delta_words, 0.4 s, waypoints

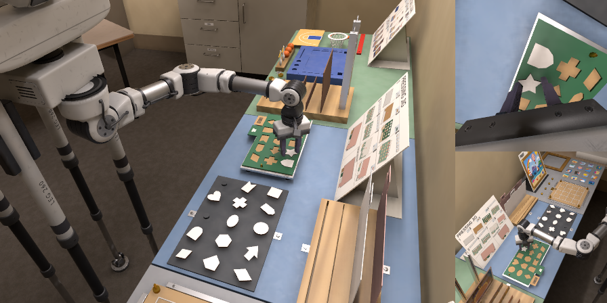R 158 748 909, 0 100 0, -97 0 -26, 40. Base. Camera 786, -5 63 78, 100 8 0

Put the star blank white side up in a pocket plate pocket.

R right 0 open 15 B500500500
